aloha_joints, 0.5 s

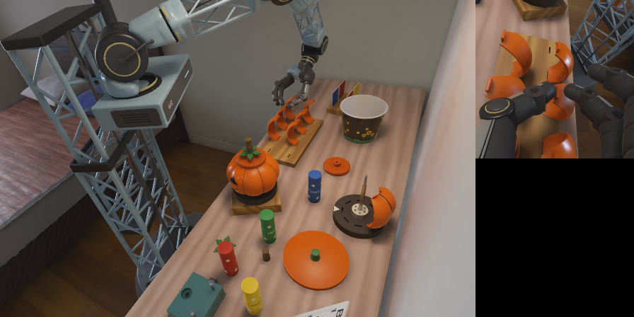R joints -23 75 32 76 145 -92 86, 517 344 154, -45 -63 -64, -88 42 21, 10, tips 0 -11 175, 30 51 178, 0 23 178, -30 50 178. Torso joints 693. Base. Camera 510 -794 818, -17 75 -64, 99 10 -14
[-0.395, 1.304, 0.555, 1.330, 2.527, -1.605, 1.499, 0.07, 0.000, -0.011, 0.175, 0.030, 0.051, 0.178, 0.000, 0.023, 0.178, -0.030, 0.050, 0.178, 0.693, 0.000, 0.000, 0.000]

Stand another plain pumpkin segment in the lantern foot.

[-0.397, 1.313, 0.553, 1.323, 2.523, -1.600, 1.498, 0.06, 0.000, -0.011, 0.175, 0.030, 0.051, 0.179, 0.000, 0.019, 0.179, -0.030, 0.050, 0.178, 0.693, 0.000, 0.000, 0.000]
